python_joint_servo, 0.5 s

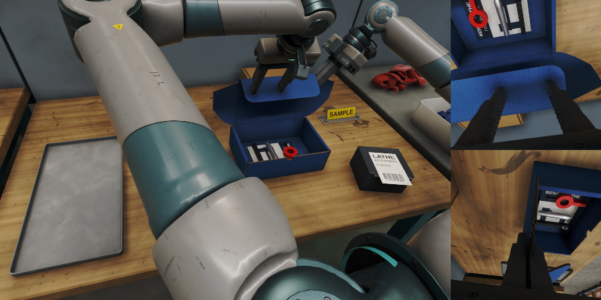R joints 72 29 -53 82 97 -88 -44, 690 -79 177, -3 62 -79, -100 -3 1, 2. L joints 105 25 -93 111 75 -88 88, 643 57 229, 48 1 -88, -2 100 0, 64. Torso joints 625. Base. Camera 33 315 612, 70 -18 -69, -20 -98 5
right.servo_j([1.251, 0.514, -0.921, 1.432, 1.688, -1.528, -0.761])
right.gripper.move(0.002)
left.servo_j([1.825, 0.429, -1.616, 1.942, 1.306, -1.529, 1.544])
left.gripper.move(0.064)
torso.move(0.625)
base.move(0.000, 0.000, 0.000)

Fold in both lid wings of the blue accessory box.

right.servo_j([1.252, 0.513, -0.922, 1.429, 1.689, -1.531, -0.749])
right.gripper.move(0.000)
left.servo_j([1.851, 0.395, -1.546, 1.705, 1.586, -1.604, 1.342])
